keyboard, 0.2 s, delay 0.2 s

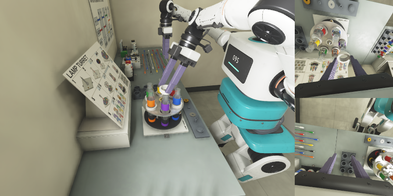R 100 300 886, 0 100 0, 7 0 -100, 60. L 58 298 492, -45 88 -16, 34 0 -94, 52. Base. Camera 547, -3 58 81, 100 5 0

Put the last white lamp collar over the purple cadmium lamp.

L> f1 x10
